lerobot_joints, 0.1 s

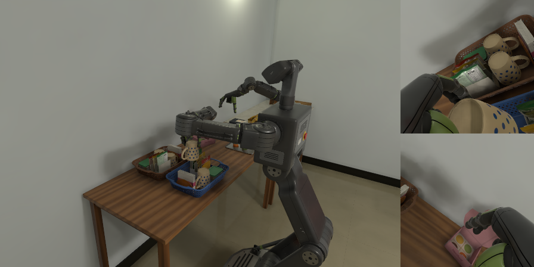R joints 84 70 -59 124 66 -84 50, 468 -286 381, 17 -1 -99, 99 0 17, 96, tips 15 -9 124, 24 102 125, 6 102 125, -10 40 66, -21 39 59. L joints 96 25 -97 107 57 -90 98, 501 64 241, -1 1 -100, -97 -25 1, 62, tips 15 -7 125, 24 -84 125, 7 -84 125, -10 -43 56, -22 -42 51. Torso joints 464. Base. Camera -289 1166 830, 52 -78 -36, -83 -56 2
{"right_j1.pos": 84.5, "right_j2.pos": 70.3, "right_j3.pos": -58.7, "right_j4.pos": 124.3, "right_j5.pos": 66.0, "right_j6.pos": -83.7, "right_j7.pos": 50.3, "right_grip.pos": 100, "right_thumb_x.pos": 15.1, "right_thumb_y.pos": -8.8, "right_thumb_z.pos": 124.1, "right_index_x.pos": 23.6, "right_index_y.pos": 102.2, "right_index_z.pos": 125.4, "right_middle_x.pos": 6.1, "right_middle_y.pos": 102.0, "right_middle_z.pos": 125.3, "right_ring_x.pos": -10.1, "right_ring_y.pos": 40.5, "right_ring_z.pos": 66.2, "right_little_x.pos": -21.0, "right_little_y.pos": 39.5, "right_little_z.pos": 59.2, "left_j1.pos": 95.7, "left_j2.pos": 25.1, "left_j3.pos": -97.3, "left_j4.pos": 107.3, "left_j5.pos": 57.4, "left_j6.pos": -89.5, "left_j7.pos": 98.3, "left_grip.pos": 65, "left_thumb_x.pos": 15.0, "left_thumb_y.pos": -7.1, "left_thumb_z.pos": 124.6, "left_index_x.pos": 23.8, "left_index_y.pos": -84.2, "left_index_z.pos": 125.3, "left_middle_x.pos": 6.5, "left_middle_y.pos": -84.3, "left_middle_z.pos": 125.4, "left_ring_x.pos": -9.8, "left_ring_y.pos": -42.5, "left_ring_z.pos": 56.0, "left_little_x.pos": -22.1, "left_little_y.pos": -42.0, "left_little_z.pos": 50.7, "t1.pos": 464.2, "forward.pos": 0.0, "left.pos": 0.0, "turn_left.pos": 0.0}

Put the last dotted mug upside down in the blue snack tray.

{"right_j1.pos": 85.2, "right_j2.pos": 70.7, "right_j3.pos": -59.5, "right_j4.pos": 124.4, "right_j5.pos": 66.3, "right_j6.pos": -83.2, "right_j7.pos": 50.4, "right_grip.pos": 99, "right_thumb_x.pos": 15.2, "right_thumb_y.pos": -8.2, "right_thumb_z.pos": 124.0, "right_index_x.pos": 23.5, "right_index_y.pos": 101.7, "right_index_z.pos": 125.2, "right_middle_x.pos": 6.2, "right_middle_y.pos": 102.8, "right_middle_z.pos": 125.2, "right_ring_x.pos": -10.1, "right_ring_y.pos": 40.4, "right_ring_z.pos": 65.5, "right_little_x.pos": -20.7, "right_little_y.pos": 39.5, "right_little_z.pos": 59.3, "left_j1.pos": 92.8, "left_j2.pos": 25.7, "left_j3.pos": -102.2, "left_j4.pos": 105.8, "left_j5.pos": 52.7, "left_j6.pos": -83.0, "left_j7.pos": 97.9, "left_grip.pos": 49, "left_thumb_x.pos": 15.9, "left_thumb_y.pos": -28.3, "left_thumb_z.pos": 122.7, "left_index_x.pos": 22.7, "left_index_y.pos": -74.0, "left_index_z.pos": 124.5, "left_middle_x.pos": 6.4, "left_middle_y.pos": -72.3, "left_middle_z.pos": 123.4, "left_ring_x.pos": -10.0, "left_ring_y.pos": -42.0, "left_ring_z.pos": 56.6, "left_little_x.pos": -21.4, "left_little_y.pos": -41.2, "left_little_z.pos": 51.4, "t1.pos": 464.3, "forward.pos": 0.0, "left.pos": 0.1, "turn_left.pos": 0.0}
